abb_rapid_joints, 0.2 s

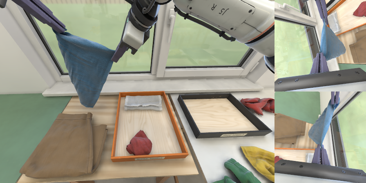R joints 105 18 -75 88 -90 70 -16, 534 86 373, 40 54 -74, 91 -11 41, 3. L joints 116 53 -68 94 -89 94 -55, 540 259 475, 63 -20 -75, -76 8 -65, 4. Torso joints 292. Base. Head 0 41. Camera 154 0 529, 75 0 -66, 0 -100 0
T_ROB_R: MoveAbsJ [105.3,18.1,-75.2,88.5,-90.2,70.1,-16.0], vmax, fine, tool0;
T_ROB_R: g_MoveTo 3.0;
T_ROB_L: MoveAbsJ [115.9,53.1,-68.0,93.8,-88.6,94.2,-55.1], vmax, fine, tool0;
T_ROB_L: g_MoveTo 3.8;
Set_torso [292.4];
Set_base [0.0,0.0,0.0];
Set_head [0.1,41.2];

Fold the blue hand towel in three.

T_ROB_R: MoveAbsJ [109.7,16.7,-75.8,87.9,-91.7,73.5,-15.7], vmax, fine, tool0;
T_ROB_R: g_MoveTo 0.0;
T_ROB_L: MoveAbsJ [116.4,54.2,-67.5,94.6,-88.9,94.3,-54.6], vmax, fine, tool0;
T_ROB_L: g_MoveTo 0.0;
